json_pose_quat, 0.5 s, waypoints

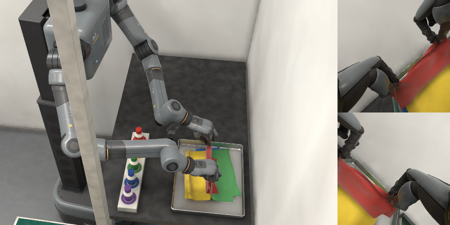R 652 -303 134, 36 6 -93, 89 28 36, 0, tips 17 33 123, 24 48 124, 6 47 124, -14 43 56. L 610 -126 126, 37 3 -93, -93 1 -37, 0, tips 16 -35 122, 24 -49 124, 6 -51 121, -14 -43 56. Base. Camera 650 -1233 1492, -13 66 -74, 98 22 2
{"right": {"position": [0.652, -0.303, 0.134], "rotation": [0.129, 0.584, 0.791, 0.133], "gripper": 0.000, "thumb": [0.017, 0.033, 0.123], "index": [0.024, 0.048, 0.124], "middle": [0.006, 0.047, 0.124], "ring": [-0.014, 0.043, 0.056]}, "left": {"position": [0.610, -0.126, 0.126], "rotation": [0.145, -0.693, 0.696, -0.120], "gripper": 0.000, "thumb": [0.016, -0.035, 0.122], "index": [0.024, -0.049, 0.124], "middle": [0.006, -0.051, 0.121], "ring": [-0.014, -0.043, 0.056]}, "base": [0.000, 0.000, 0.000]}

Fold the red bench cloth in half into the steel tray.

{"right": {"position": [0.671, -0.301, 0.171], "rotation": [0.134, 0.583, 0.790, 0.137], "thumb": [0.020, 0.059, 0.113], "index": [0.023, 0.034, 0.118], "middle": [0.006, 0.037, 0.117], "ring": [-0.013, 0.042, 0.057]}, "left": {"position": [0.646, -0.120, 0.164], "rotation": [0.146, -0.692, 0.696, -0.124], "thumb": [0.020, -0.060, 0.112], "index": [0.023, -0.034, 0.118], "middle": [0.006, -0.047, 0.119], "ring": [-0.013, -0.042, 0.056]}}
